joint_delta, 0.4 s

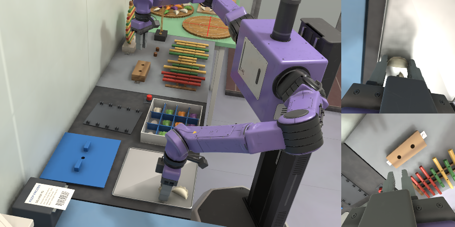R joints 153 82 31 107 61 112 -145, 440 -440 162, 0 0 -100, -77 -64 0, 18. L joints 121 58 37 114 -73 -63 49, 476 279 19, 13 -4 -99, -32 -95 -1, 46. Torso joints 685. Base. Camera 726 1117 926, -23 -79 -57, -97 22 9

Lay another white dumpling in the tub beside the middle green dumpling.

R499500500499501499500500 L562482509528564452532499 B500500500
